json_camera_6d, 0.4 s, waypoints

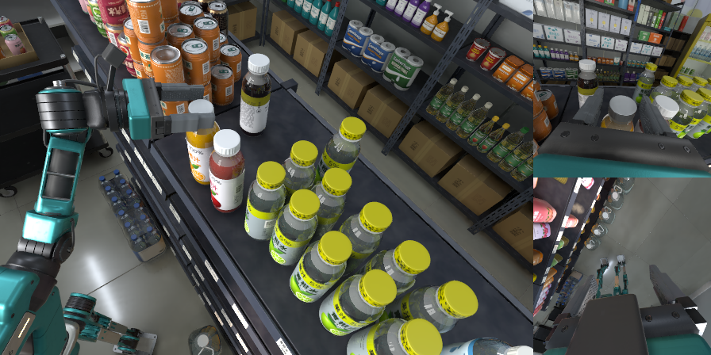R -167 598 477, -11 56 82, -15 81 -57, 94. L -115 -127 549, 90 -13 42, 35 79 -50, 64. Camera 1980, 11 -56 -82
{"right": {"position": [-0.167, 0.598, 0.477], "rotation": [0.983, 0.183, 0.002, -0.149, 0.806, -0.573], "gripper": 0.094}, "left": {"position": [-0.115, -0.127, 0.549], "rotation": [0.267, -0.600, -0.754, 0.354, 0.789, -0.502], "gripper": 0.064}}

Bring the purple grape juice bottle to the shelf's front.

{"right": {"position": [-0.167, 0.599, 0.477], "rotation": [0.983, 0.183, 0.002, -0.149, 0.806, -0.573], "gripper": 0.094}, "left": {"position": [-0.111, -0.166, 0.527], "rotation": [0.268, -0.596, -0.757, 0.355, 0.791, -0.498], "gripper": 0.064}}
